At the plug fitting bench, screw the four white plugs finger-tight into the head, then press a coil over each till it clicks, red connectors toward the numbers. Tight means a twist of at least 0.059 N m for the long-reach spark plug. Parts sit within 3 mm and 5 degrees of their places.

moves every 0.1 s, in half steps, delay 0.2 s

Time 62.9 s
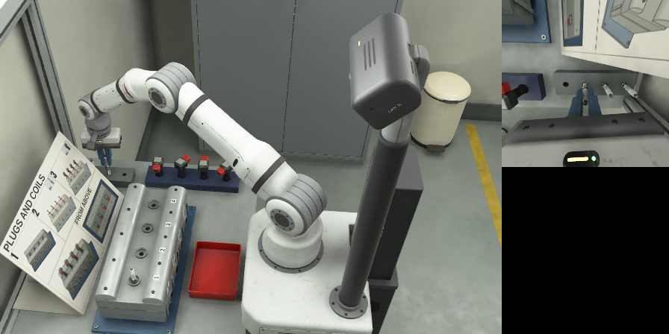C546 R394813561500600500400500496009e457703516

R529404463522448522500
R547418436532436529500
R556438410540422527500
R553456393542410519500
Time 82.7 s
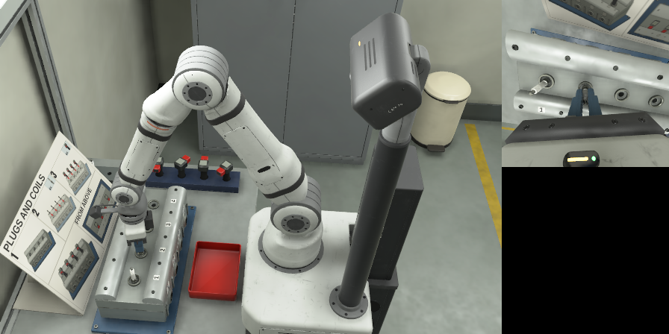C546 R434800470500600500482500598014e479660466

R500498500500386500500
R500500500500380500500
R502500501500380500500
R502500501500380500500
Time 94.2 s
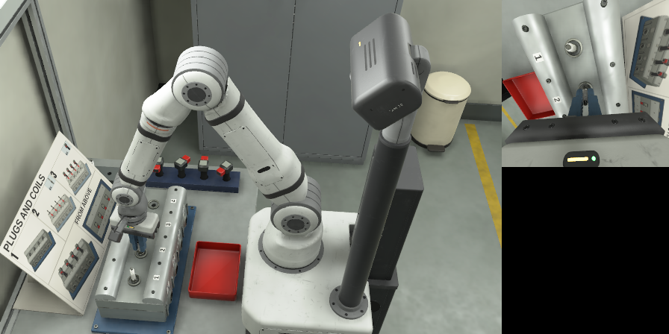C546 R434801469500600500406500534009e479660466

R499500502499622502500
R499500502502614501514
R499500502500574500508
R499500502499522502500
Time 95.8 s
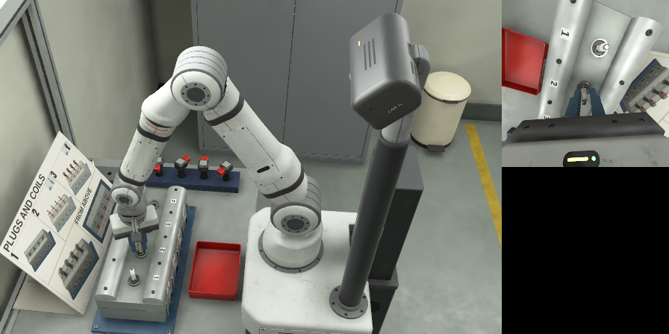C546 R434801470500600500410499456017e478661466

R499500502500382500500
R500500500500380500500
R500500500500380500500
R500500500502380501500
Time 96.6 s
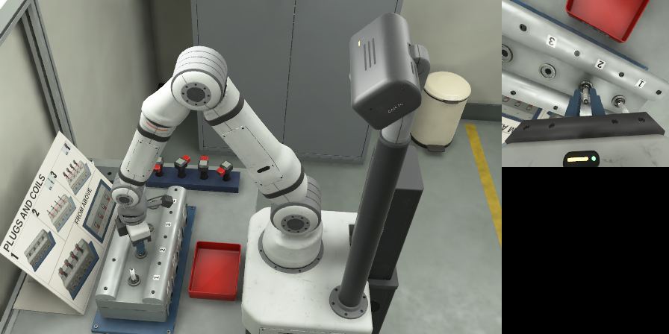C546 R434801470500600500552500414017e478661466

R502500501500382500500
R502500501500382500500
R500498500500380500500
R500500500502380501500
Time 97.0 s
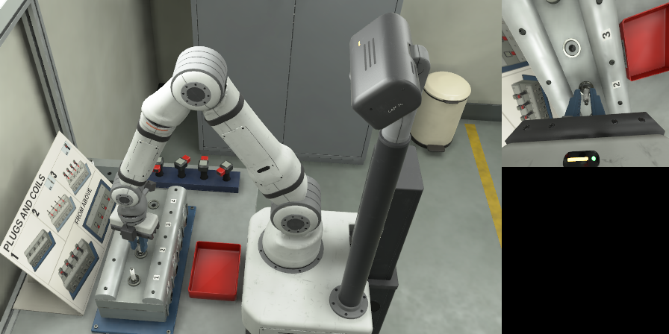C546 R434801470500600500598500480017e478661466

R500500500502380501500
R500500500500388500483
R500500500500426500500
R500500500500468500500
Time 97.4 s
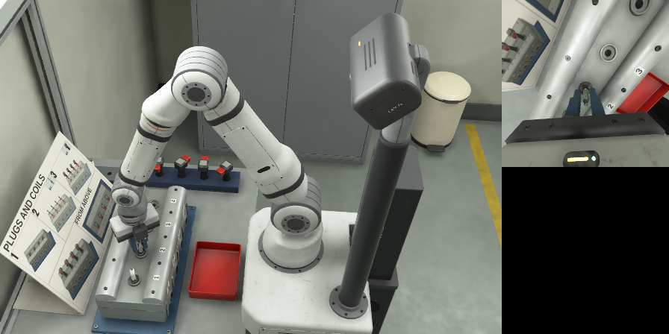C546 R434801470500600500580500560017e479661466

hold
hold
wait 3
R500498500500548500500
R500498500500594500500
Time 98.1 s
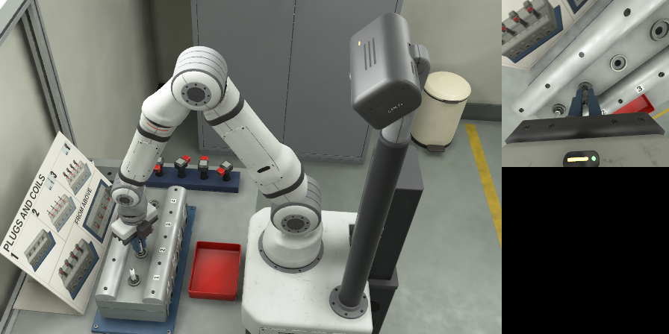C546 R434801470500600500564500577009e478661466

R499498497500618500500
R499498497500618500500
R499498497499620502500
R499498497499622502500
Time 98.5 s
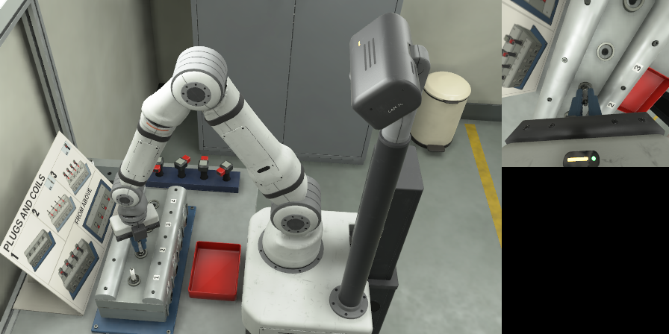C546 R434801470500600501593499536009e478661466

R496498498499620502500
R496498498499620502500
R496498498499620502500
R496498498499620502500
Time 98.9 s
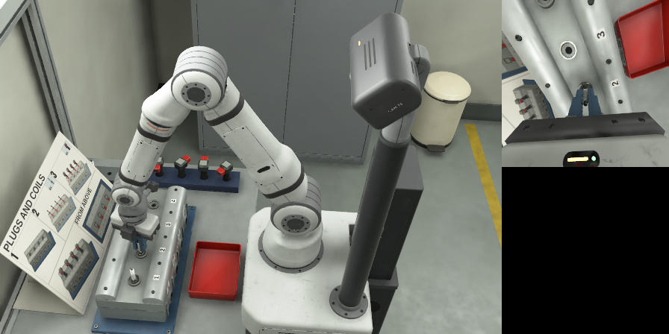C546 R435801470501600501589500455009e478661466

R496496498499620502500
R494496499499620502500
R494494499499622502500
R496492500499622502500
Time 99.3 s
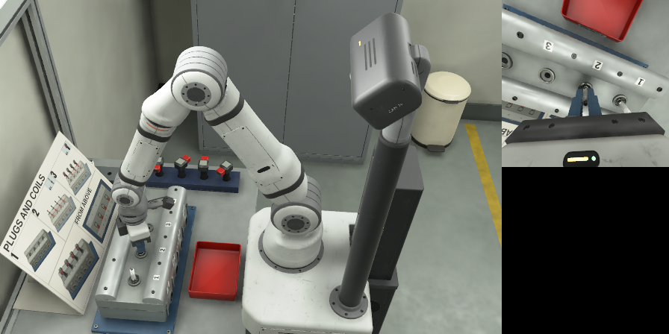C546 R435801470501600500527500404009e478661466

R495492502501620503500
R495490502501620503500
R495488502501620503500
R495488502501620503500
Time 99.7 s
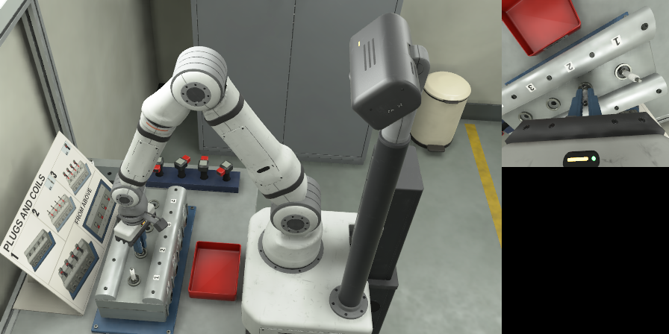C546 R435801469501600500447500416009e478661466

R496488503501620503500
R496486503501622503500
R496486503501622503500
R498486504501620503500
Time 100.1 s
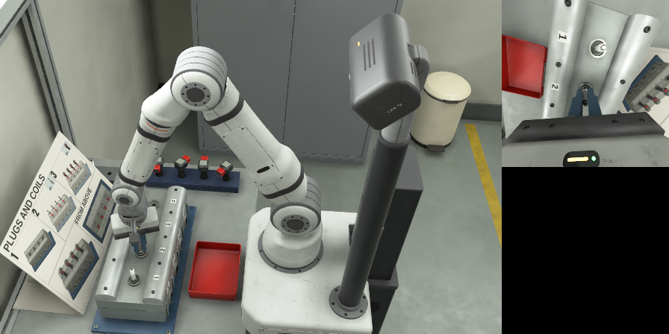C546 R434801469501600499402500483009e479661466

R498486504501620503500
R498486504500620500500
R499488502499622502500
R499490502501614503500
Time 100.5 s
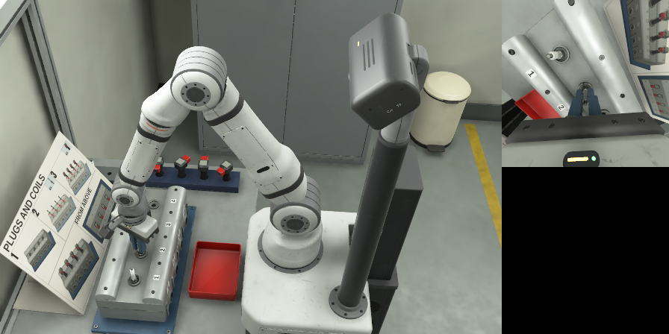C546 R434801469500600500421500561010e479660466

R499490502502574501500
R499492502500532500500
hold
hold
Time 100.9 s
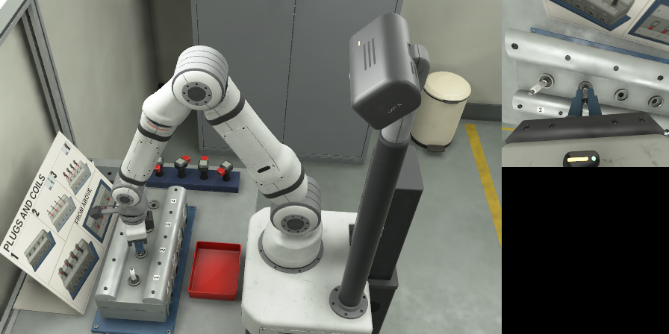C546 R434801470500600500481500598009e479660466

R499492502502500501514
R499492502502500501511
hold
R502498501500498500500
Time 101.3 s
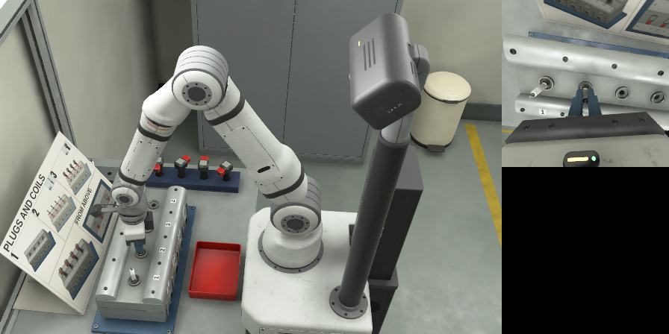C546 R434801470500600500484500599009e479660466

hold
R501500498
hold
hold
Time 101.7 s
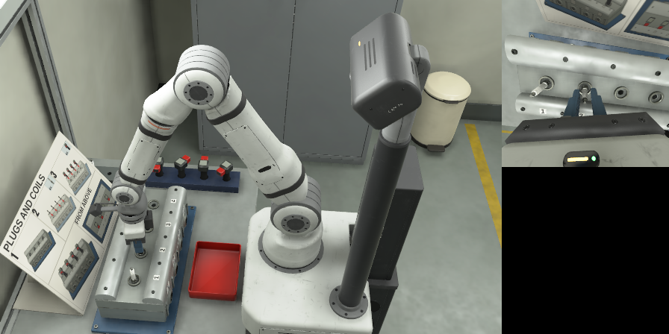C546 R434800470500600500484500599020e480660466

R500500500
hold
R500488500500500500506
R500466500
R498440504500498500500
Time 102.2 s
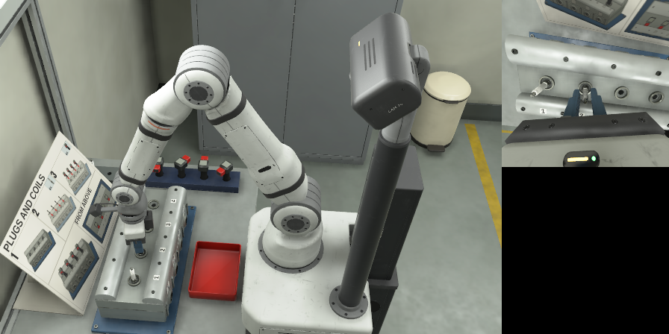C546 R434800470500600500484500599020e480660466

R497420510500492500500
R481426533502472505500
R461452570505444513500
R444478595511420519500
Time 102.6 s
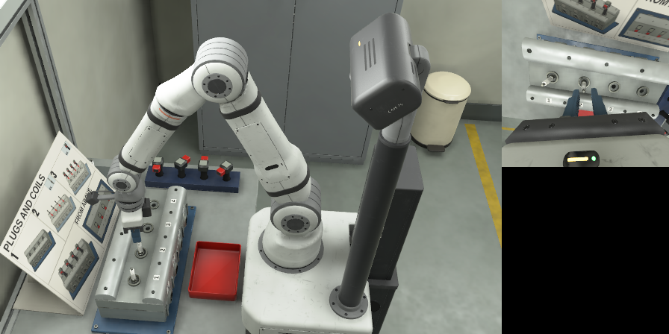C546 R433787471499600500480500598026e488655466

R441492600518406522500
R445496593526402524500
R450498587532402525500
R454500584538404519500
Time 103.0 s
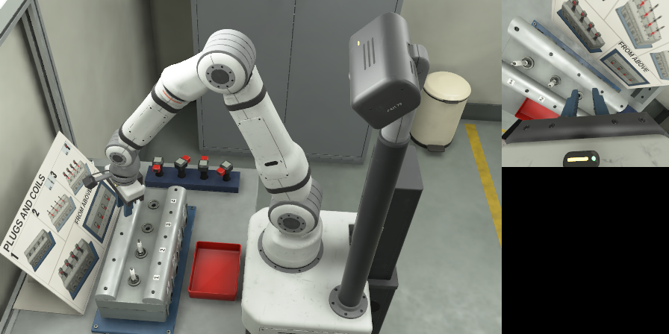C546 R423783489484599504432486572026e491654471

R457502581541404512500
R459504578543404503500
R464508576544404497500
R467510575543404490500
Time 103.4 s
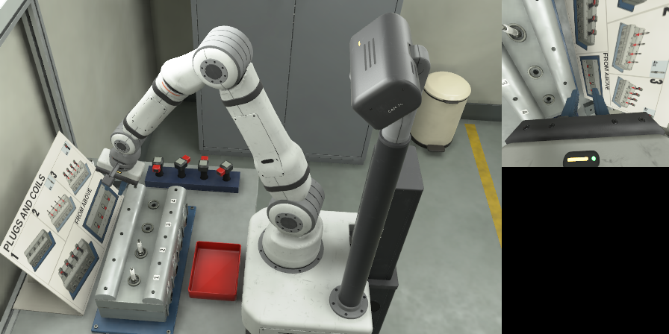C546 R413783505468594512406467508026e489656477

R470512574543404486500
R472514575544404484500
R474516574544404484500
R477520573543406481500
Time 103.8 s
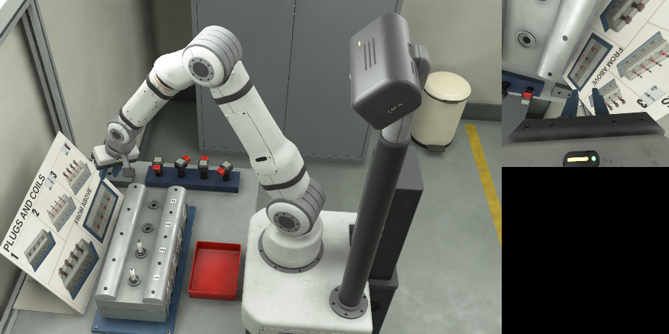C546 R406785520465592516423481440026e484660484

R477522573542406478500
R477526573539406475500
R476528575533404470500
R477530573526404466500
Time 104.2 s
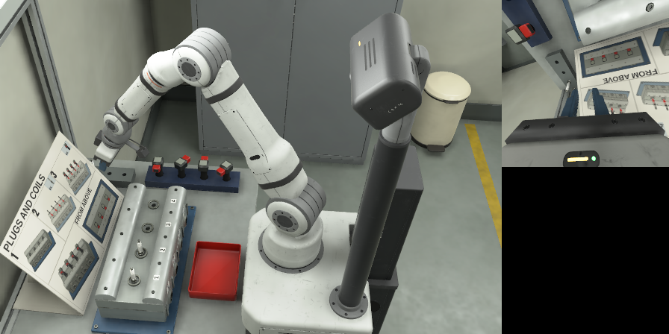C546 R401789535465592519477511403026e478666492

R473532572517404462500
R470536570510406458500
R463540571503404459500
R457546564496408462500
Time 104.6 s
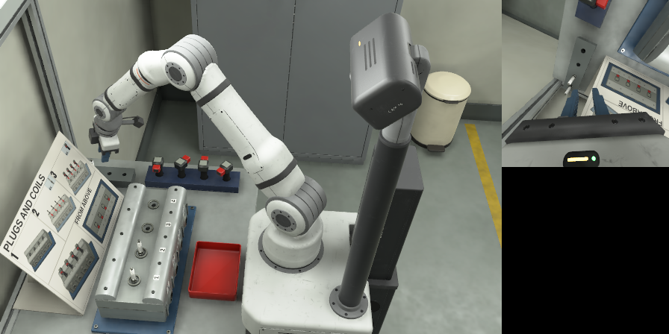C546 R396795550477596514545523414026e470676502

R453550555491418469500
R453548537493434479500
R458540517495454488500
R470526503497472496500
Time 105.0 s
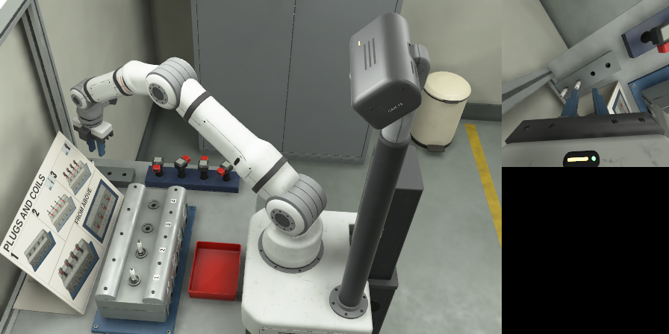C546 R387805562497600502590503456026e458699513

R485512499500488500500
R496502500502496501500
hold
hold
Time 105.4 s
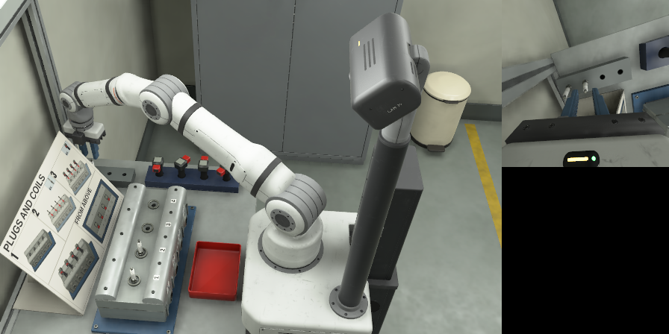C546 R382810563501600500596499473026e452713516

hold
R499522497
R498546495
R498560495
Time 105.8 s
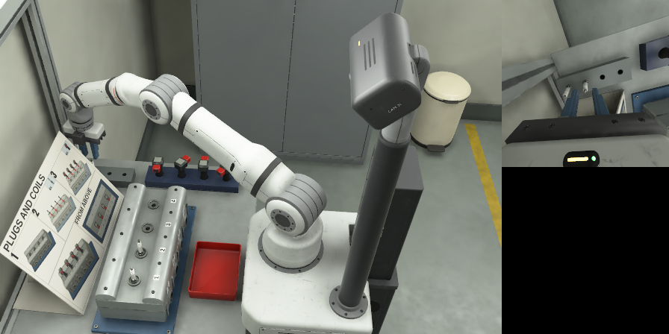C546 R382810563500600500596500473026e452713515

R498550499499500502500
R502530501
R502510501
hold
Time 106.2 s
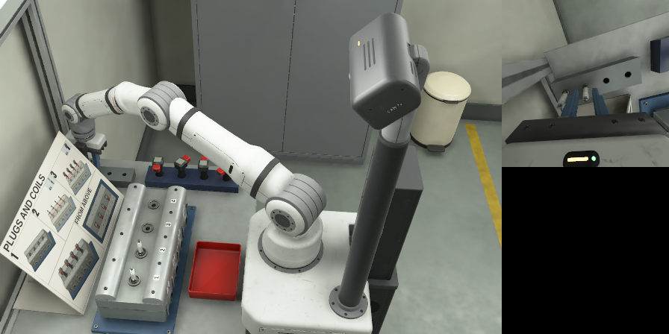C546 R382820562500600500596500473026e451718516

R501500498500500500474
hold
hold
R500498500
hold
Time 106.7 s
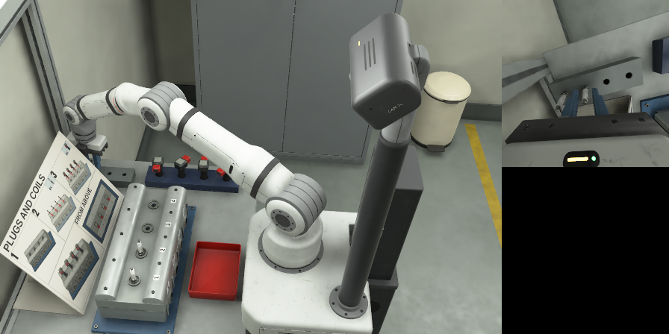C546 R382821562500600500596500473021e451719516

hold
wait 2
R500478500
R500456500
R502436501
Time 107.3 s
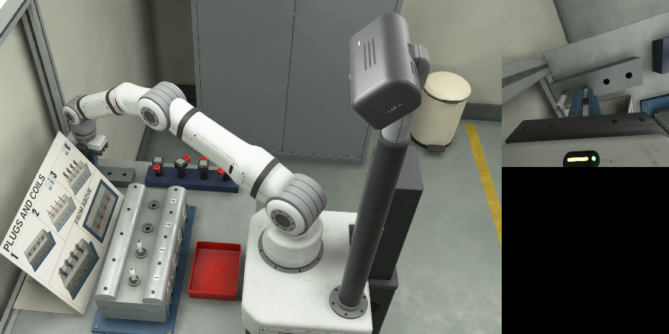C546 R382821562500600500596500473009e451719516

R507434499502498501500
R528432494505490507500
R554434482511480514500
R567436469522470524500
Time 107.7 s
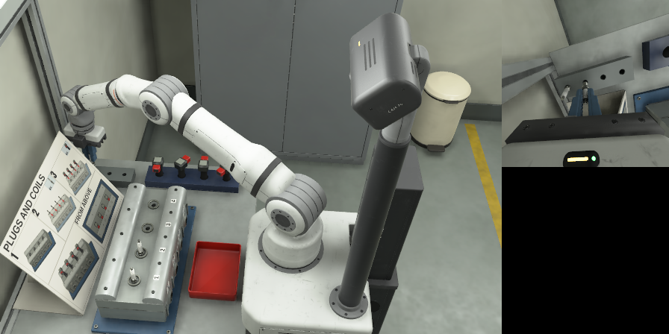C546 R382811562499600500596501474009e453712515

R565440454530466530500
R564440438531460531500
R570436423532452525500
R572434409530444515500
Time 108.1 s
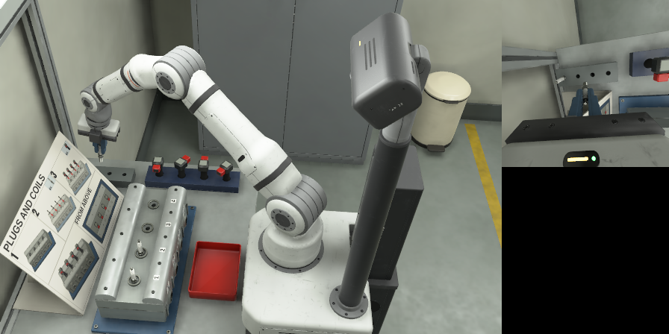C546 R394798557483598512598518493009e465685507

R570440394525440499500
R566454385516440486500
R565470378511440479500
R566486372503440472500
